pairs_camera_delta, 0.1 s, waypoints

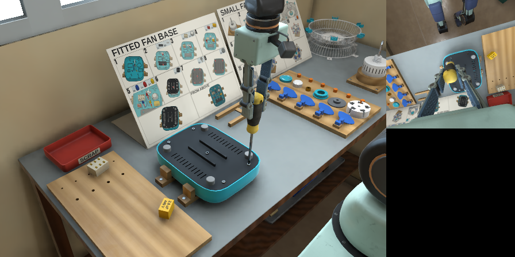R 136 -52 831, 1 80 60, -74 41 -53, 31. Base. Camera 1469, -1 -81 -59

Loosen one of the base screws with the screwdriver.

position x=-1 y=+2 z=+0 rotation rx=-0.4 ry=-29.4 rz=-21.7 grip=-9 | base forward=+0 left=+0 turn_left=+0.0
